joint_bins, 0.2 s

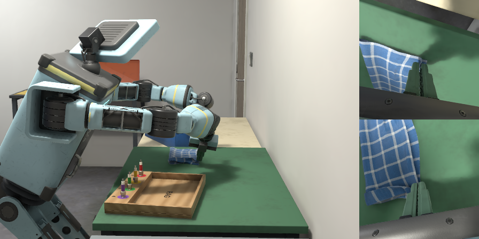R joints 112 -6 -95 58 -69 60 -31, 522 177 29, -15 51 -85, 99 1 -17, 1. L joints 108 62 -86 77 -71 88 -75, 515 411 28, -17 -35 -92, 98 -1 -18, 3. Torso joints 387. Base. Camera 506 -1806 557, -3 98 -18, 100 3 0

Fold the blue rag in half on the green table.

126 126 129 121 130 130 123 55 128 126 128 124 128 128 127 53 128 128 128 128
